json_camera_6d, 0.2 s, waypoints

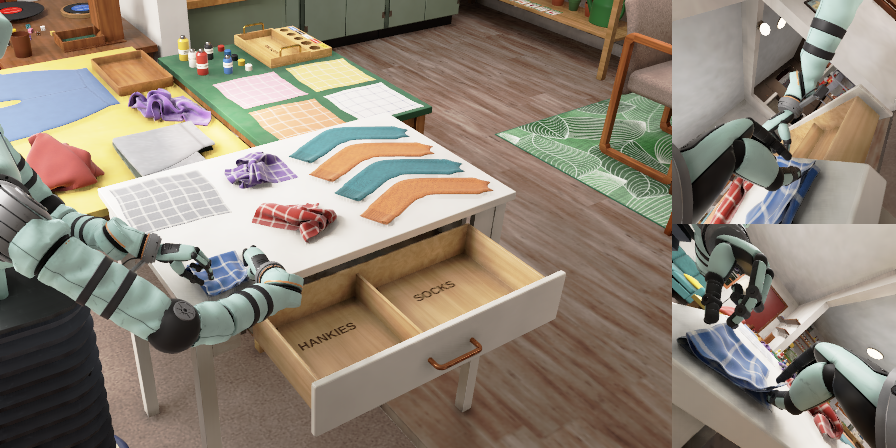R -196 100 1619, -28 31 91, -31 -92 23, 5, tips 13 27 104, 13 52 105, 6 36 61. L -282 117 1564, 54 70 46, -84 45 30, 5, tips 13 -27 104, 13 -52 105, 6 -36 61. Base. Camera 1853, 2 -84 -55
{"right": {"position": [-0.196, 0.100, 1.619], "rotation": [-0.909, 0.218, -0.354, -0.310, -0.924, 0.226], "gripper": 0.005, "thumb": [0.013, 0.027, 0.104], "index": [0.013, 0.052, 0.105], "middle": [0.006, 0.036, 0.061]}, "left": {"position": [-0.282, 0.117, 1.564], "rotation": [0.000, 0.549, -0.836, -0.841, 0.452, 0.297], "gripper": 0.005, "thumb": [0.013, -0.027, 0.104], "index": [0.013, -0.052, 0.105], "middle": [0.006, -0.036, 0.061]}, "base": [0.000, 0.000, 0.000]}

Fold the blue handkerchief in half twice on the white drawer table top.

{"right": {"position": [-0.191, 0.105, 1.610], "rotation": [-0.909, 0.212, -0.359, -0.304, -0.926, 0.223], "gripper": 0.006, "thumb": [0.013, 0.026, 0.105], "index": [0.013, 0.054, 0.105], "middle": [0.005, 0.036, 0.061]}, "left": {"position": [-0.292, 0.116, 1.563], "rotation": [-0.008, 0.549, -0.836, -0.838, 0.453, 0.305], "gripper": 0.006, "thumb": [0.013, -0.025, 0.104], "index": [0.013, -0.053, 0.105], "middle": [0.006, -0.036, 0.063]}, "base": [0.000, 0.000, -0.001]}
